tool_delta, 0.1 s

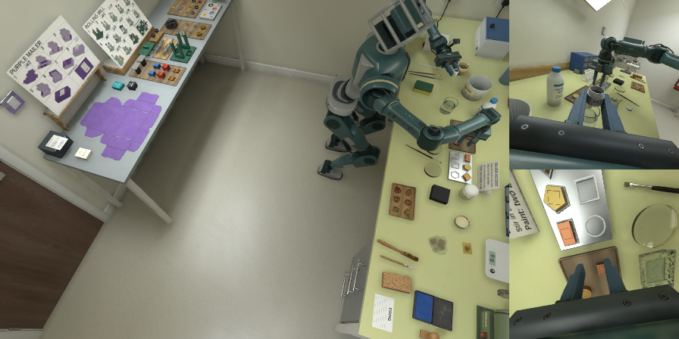R 932 1328 809, 0 100 -1, -94 1 33, 33. L 934 1209 1160, 12 6 -99, -99 0 -12, 24. Base. Camera 2184, -7 88 47, 100 8 0

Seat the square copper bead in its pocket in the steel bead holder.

R479512500 L500500500500500500476 B500500500
